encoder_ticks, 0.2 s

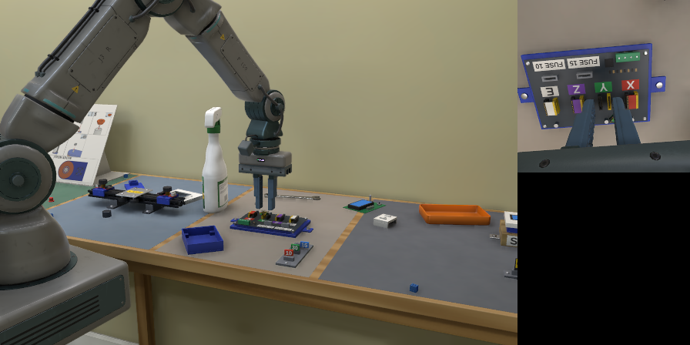R joints 23 35 8 101 -6 45 -22, 555 -155 49, 0 0 -100, -17 99 0, 19. Torso joints 407. Base. Camera -357 -737 382, 81 53 -23, 55 -84 -1
2312,2448,2136,3196,1978,2555,1794,19,407,0,0,2048

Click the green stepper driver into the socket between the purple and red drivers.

2314,2448,2139,3196,1981,2551,1792,16,407,0,0,2048
